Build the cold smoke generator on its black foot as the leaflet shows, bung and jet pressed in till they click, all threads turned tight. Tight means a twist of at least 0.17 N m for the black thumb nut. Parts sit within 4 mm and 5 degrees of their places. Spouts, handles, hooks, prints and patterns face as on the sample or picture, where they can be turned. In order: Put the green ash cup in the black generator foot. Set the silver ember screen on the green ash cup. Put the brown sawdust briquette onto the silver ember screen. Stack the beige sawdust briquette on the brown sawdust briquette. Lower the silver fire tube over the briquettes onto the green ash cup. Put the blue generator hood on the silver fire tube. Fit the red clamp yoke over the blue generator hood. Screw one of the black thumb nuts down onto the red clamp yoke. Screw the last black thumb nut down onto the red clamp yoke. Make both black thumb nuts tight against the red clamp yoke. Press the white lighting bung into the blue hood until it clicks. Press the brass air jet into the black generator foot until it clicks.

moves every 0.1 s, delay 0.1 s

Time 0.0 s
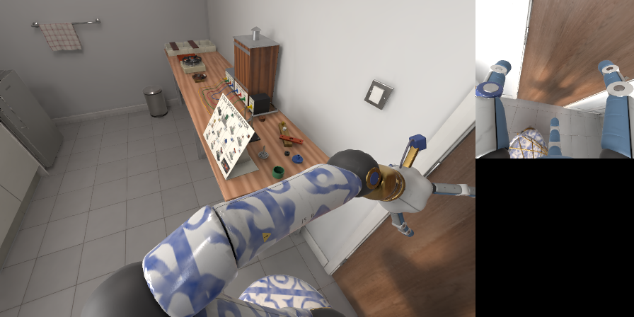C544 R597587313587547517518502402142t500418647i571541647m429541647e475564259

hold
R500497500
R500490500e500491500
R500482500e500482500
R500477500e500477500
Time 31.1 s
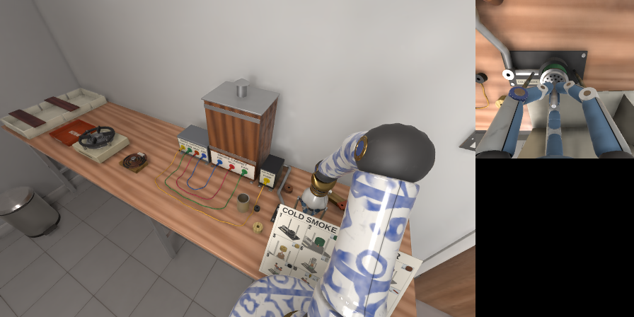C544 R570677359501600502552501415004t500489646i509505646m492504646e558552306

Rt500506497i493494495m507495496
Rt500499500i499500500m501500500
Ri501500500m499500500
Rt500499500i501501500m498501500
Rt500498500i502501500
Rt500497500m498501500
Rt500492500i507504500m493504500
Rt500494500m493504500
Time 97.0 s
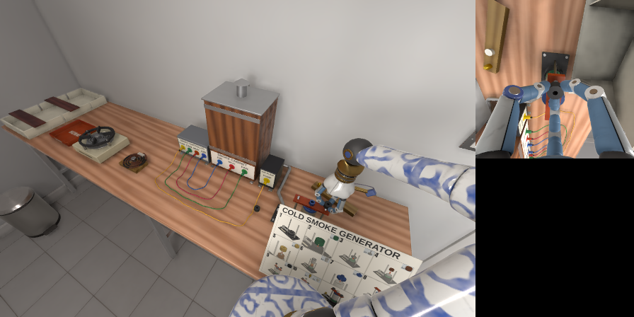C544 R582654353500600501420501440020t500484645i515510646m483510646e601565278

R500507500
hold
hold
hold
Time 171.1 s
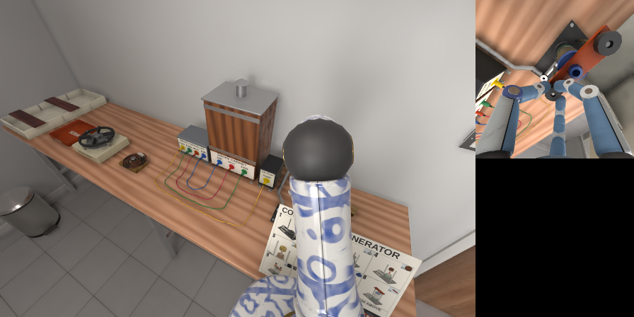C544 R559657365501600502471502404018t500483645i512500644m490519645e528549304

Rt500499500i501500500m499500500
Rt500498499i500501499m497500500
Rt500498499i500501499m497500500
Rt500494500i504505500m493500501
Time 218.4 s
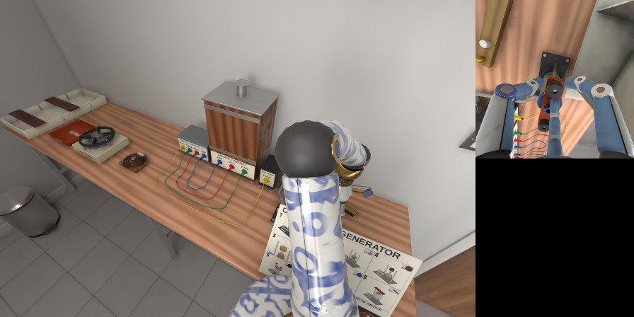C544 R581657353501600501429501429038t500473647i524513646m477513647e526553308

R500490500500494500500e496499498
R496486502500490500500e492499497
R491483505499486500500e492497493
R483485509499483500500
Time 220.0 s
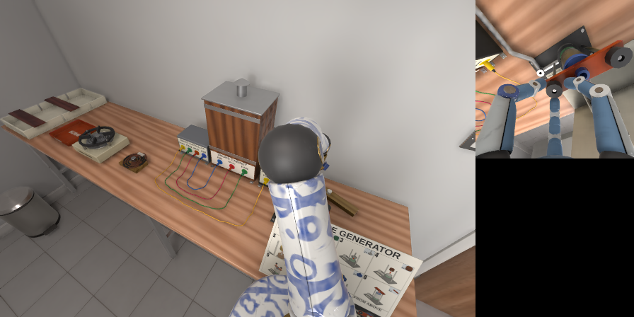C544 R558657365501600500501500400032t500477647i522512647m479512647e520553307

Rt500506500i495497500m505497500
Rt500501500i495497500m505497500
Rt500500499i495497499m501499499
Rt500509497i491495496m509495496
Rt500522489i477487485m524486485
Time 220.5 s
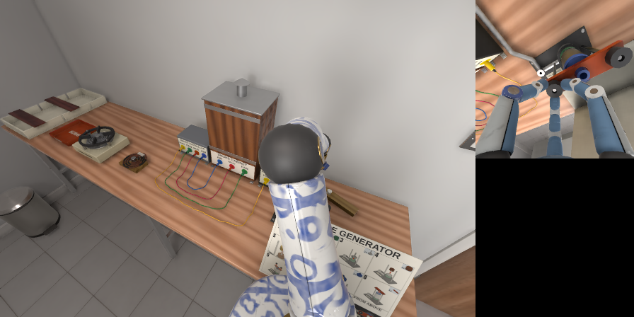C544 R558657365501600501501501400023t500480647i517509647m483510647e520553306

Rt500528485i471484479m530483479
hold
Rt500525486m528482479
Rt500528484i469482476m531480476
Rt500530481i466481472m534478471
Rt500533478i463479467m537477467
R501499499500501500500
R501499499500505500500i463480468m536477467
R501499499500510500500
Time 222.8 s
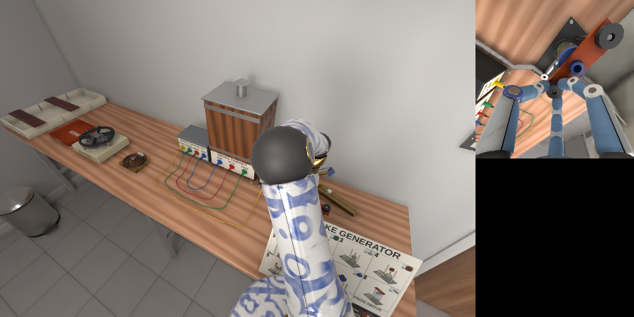C544 R558657365500600500467501406020t500482646i517505646m486513646e517554307

Ri472499486m517471483
Rt501520490m516471483
Rt501520490i473500486m516471483
Rt501520490i475498487m515471484
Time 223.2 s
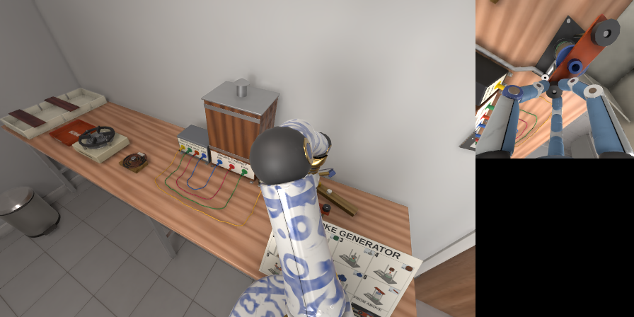C544 R558657365500600500463500407021t500481647i514510646m486513646e516555308

Rt501520490i478494488
Rt501529483i469487479m526468473
R500499500500502500500t500533479i464482470m535474467
R500499500500504500500t500533478i463481469m536475466
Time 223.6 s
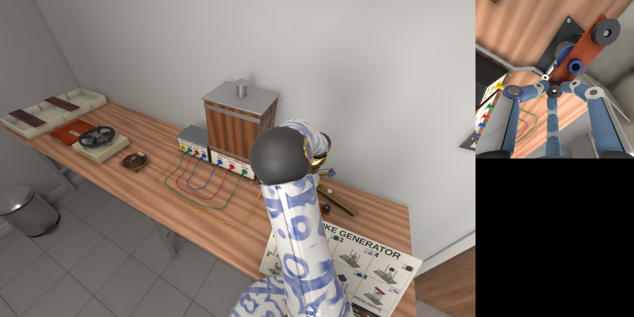C544 R558657365500600500463500407021t500482647i514511646m481505646e516555308

R497499498499505500500t500530480i464477468m531501481
R494499499500506500500i469476470
R493499500500508501500i472474470e492503501
R492499499500507501500e491504502
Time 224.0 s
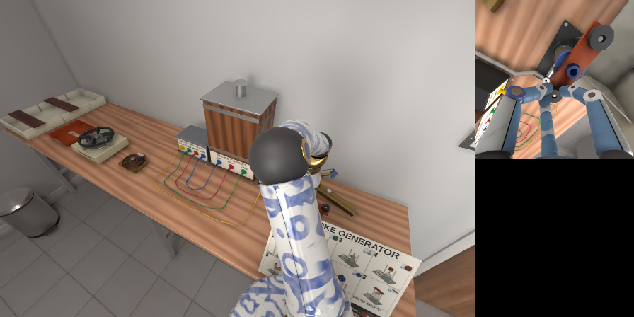C544 R559657365501600501455501411013t500489644i507513644m490487637e514556308

hold
hold
R492499500
hold
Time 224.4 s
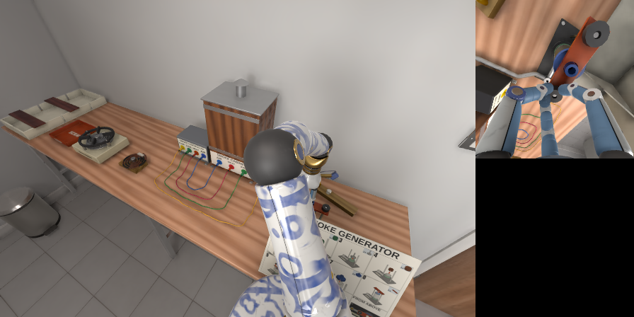C544 R560658365501600501451501413012t500489644i508511644m490487637e513557309

Rt500514492i483487487m517499491
Rt500499500i499500500m501500500
Ri500501500m499500500
Rt500500499i500501499m499502500
Rt500501499i499501499m499502500
Rt500501498i499502498m498502500
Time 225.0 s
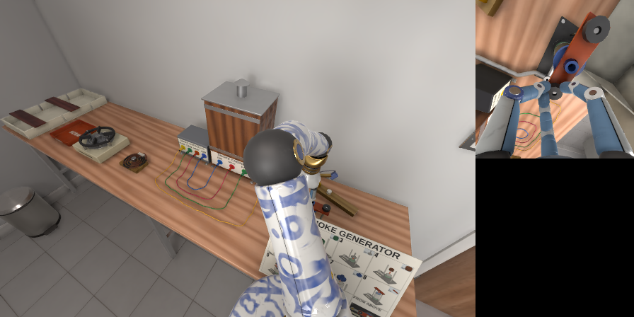C544 R559657365501600501451501413019t500483646i513511646m488486637e514557309

R496500500499500500500t500493500i506504500m491511505
Rt500490500i509504500m490518507
Rt500489500i510502500m489520508
Rt500495501i506500501m489519507
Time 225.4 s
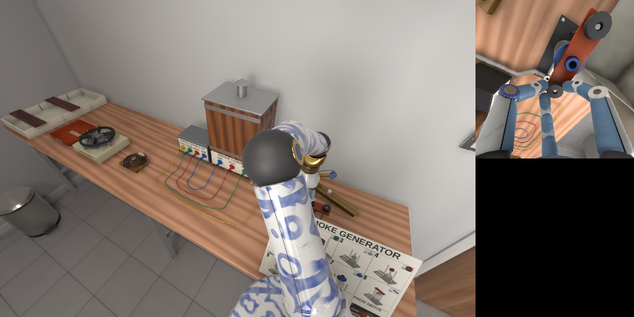C544 R558657365501600500451500413030t500475646i520515646m481497642e513557309

Rt500500501i502499501m494517505
Rm499508502
Ri499499500m502503500
Rm503498499
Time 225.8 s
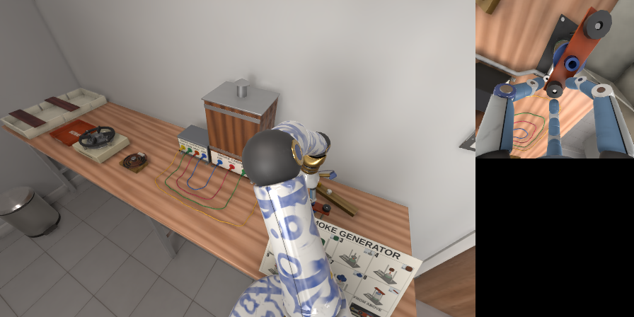C544 R558657365501600500451500413040t500473647i523514647m475515647e513557309

hold
hold
R500495500
R500488500e496499496
R502479500502498500500e493497492
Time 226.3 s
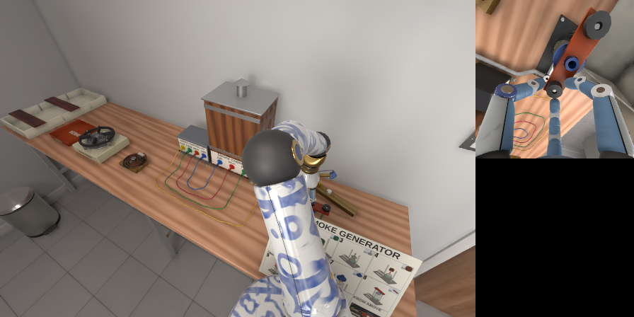C544 R558656365501600500451500413038t500474647i523514646m477513647e513556308

R504472502504495499500
R510474505507488497500
R516482507511482495500
R520492509513477493500
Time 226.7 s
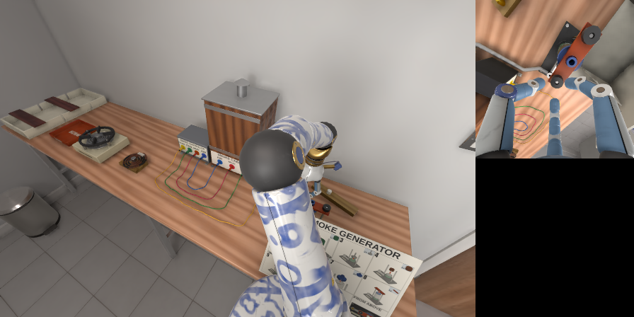C544 R561645367503600508462509408038t500474647i523514646m477513647e514551301

R523499511513474491500
R525505513511473489500
R526510514510472487500e526493498
R527515514508471486500
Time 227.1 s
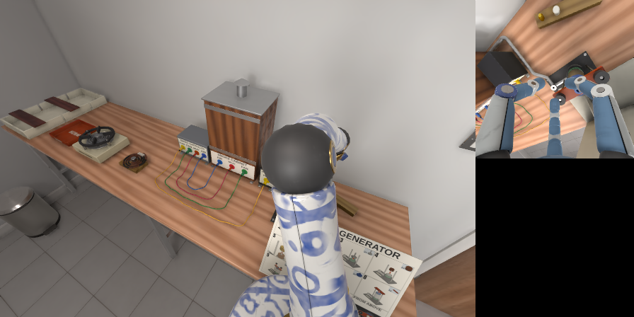C544 R570645372509596526496526404038t500474647i523514646m477513647e521547299

R529518514505471485500
R529522515503472485500
R528524515501472485500
R528525514499473485500
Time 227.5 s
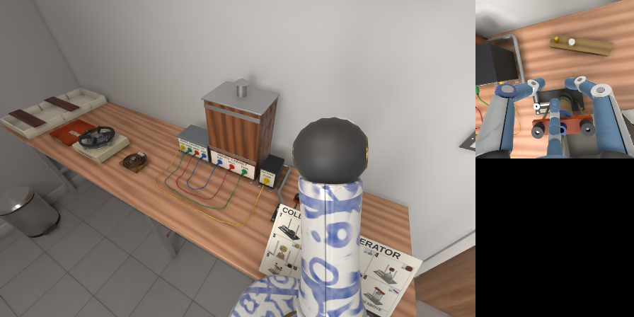C544 R582652379514591539543529415038t500474647i523514646m477513647e533548303

R527527515498473486500
R527528515496473486500
R527528514495473486500
R526529514494473487500
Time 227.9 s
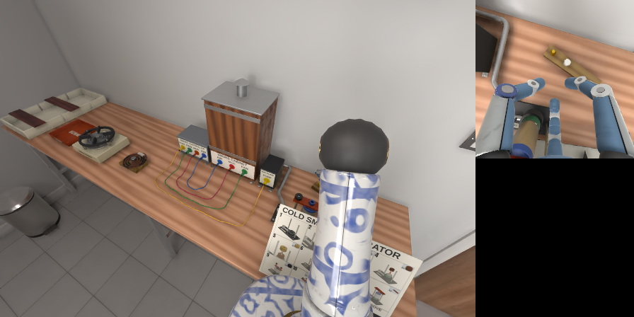C544 R596665386518589542581510443038t500474647i523514646m477513647e549556313

R525529513493474489500
R522526512492476491500
R517521509493480493500
R512514506495486495500
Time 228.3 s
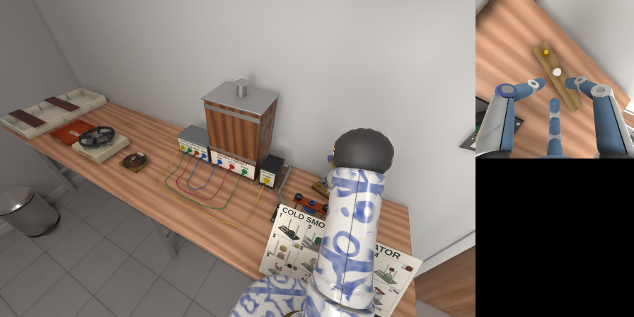C544 R606676392517591538597491476038t500474647i523514646m477513647e559566320

R507509503497492497500
R503504501
R501501501500499499500
hold
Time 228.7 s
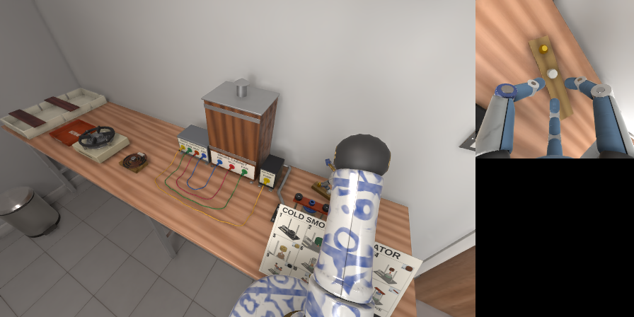C544 R608680393517592536598487487038t500474647i523514646m477513647e560569322

hold
R500500500499500501500
R500500502497500502500
R501502505494500503500
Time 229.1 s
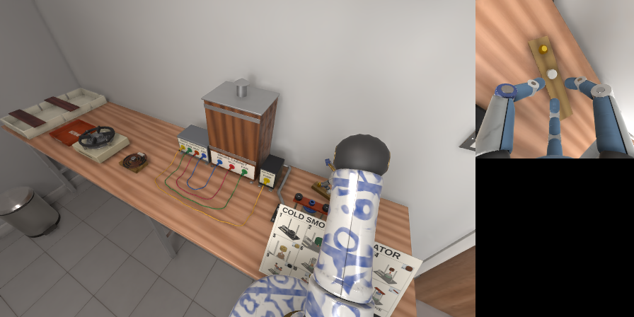C544 R609680393517592536598487488038t500474647i523514646m477513647e560569322

R501503507492500504500
R501505509489500506500
R502507511486500507500
R502511512485500508500
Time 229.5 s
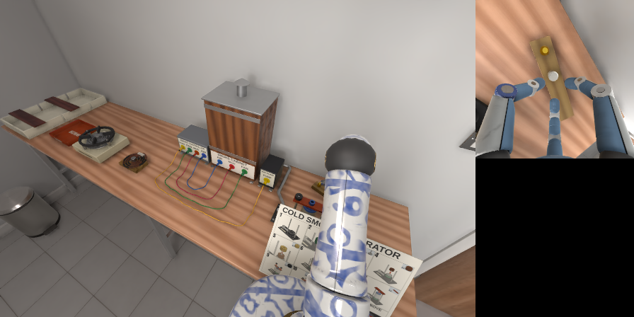C544 R609681395511596525599491489038t500474647i523514646m477513647e559576327

R502514511486500507500
R502517507489500505500
R500518505493500504500
R500515503
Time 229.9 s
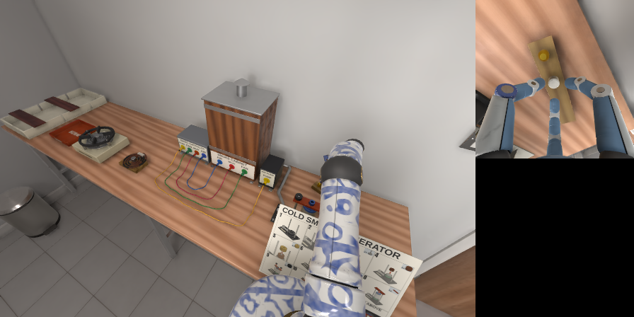C544 R609687399502600504599499490038t500474647i523514646m477513647e565596334

R500511501
R500506500500500500500
hold
hold
